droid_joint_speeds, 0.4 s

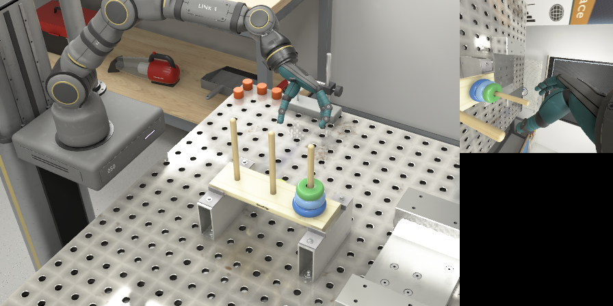R joints -26 33 -17 65 -37 44 2, 659 43 313, 20 -68 -71, 96 28 0, 72, tips 13 -3 104, 18 82 105, 3 81 105. Torso joints 586. Base. Camera 1154 -917 1114, -45 64 -63, 84 53 -6

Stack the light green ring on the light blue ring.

[-0.66, -0.25, -0.13, 0.50, -0.40, 0.43, 0.80, 0.11, 0.000, 0.000, 0.000, 0.000, 0.000, 0.000, 0.000, 0.000, 0.000, 0.000, 0.000, 0.000, 0.000]
